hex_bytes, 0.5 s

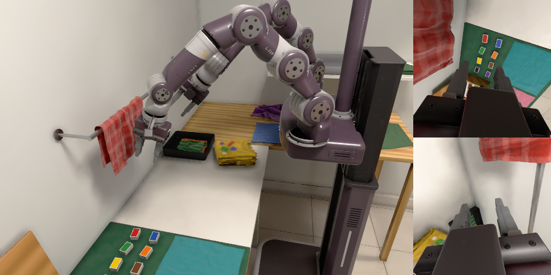R -122 402 984, -64 74 20, -71 -67 21, 47. L -203 457 755, -30 95 8, 93 31 -20, 47. Base. Camera 1565, -2 48 88, 100 5 0

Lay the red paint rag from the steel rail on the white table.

952A0A7CB6A78027F98097996455B6B5A83E8A07FD800800800
